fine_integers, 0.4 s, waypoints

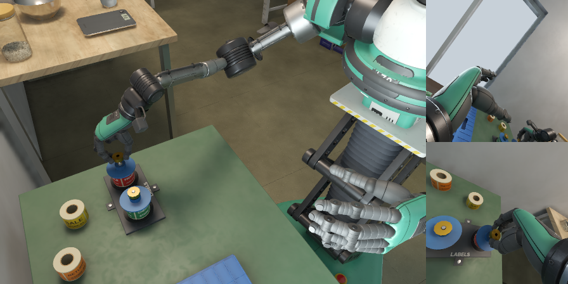R 635 -347 111, 0 2 -100, 87 -49 -1, 22, tips 17 28 124, 24 64 125, 6 65 125, -10 43 56, -22 42 51. L 497 140 377, 41 -91 -2, -86 -38 -34, 96, tips 15 12 123, 21 -106 124, 4 -106 125, -13 -107 122, -28 -104 102. Camera 796 263 749, -43 -56 -71, -79 61 0
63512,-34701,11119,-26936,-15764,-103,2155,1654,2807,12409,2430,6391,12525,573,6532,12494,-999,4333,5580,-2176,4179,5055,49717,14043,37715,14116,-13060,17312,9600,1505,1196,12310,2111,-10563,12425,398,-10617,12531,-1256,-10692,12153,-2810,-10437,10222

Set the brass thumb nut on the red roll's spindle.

63818,-34814,10916,-26953,-15745,-81,671,1630,4651,11816,2252,5661,12295,553,5489,12092,-1030,4274,5605,-2137,4180,5053,49696,14036,37726,14112,-13065,17313,9600,1503,1195,12310,2112,-10562,12425,398,-10616,12531,-1257,-10692,12153,-2811,-10437,10222
